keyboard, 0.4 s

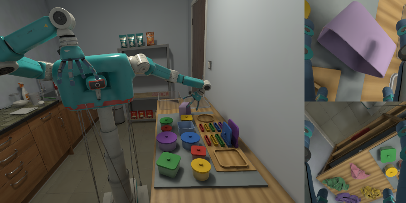R -308 99 607, 0 100 0, 99 0 15, 126, tips 0 -73 123, 72 0 123, 0 72 123, -72 0 123. L 288 500 1240, -54 79 29, -69 -61 38, 126, tips 0 72 124, 73 0 124, 0 -73 123, -72 0 123. Base. Camera 1485, -3 34 94, 100 9 0

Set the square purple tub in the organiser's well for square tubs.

L> d3 f6 s1 i2 j3
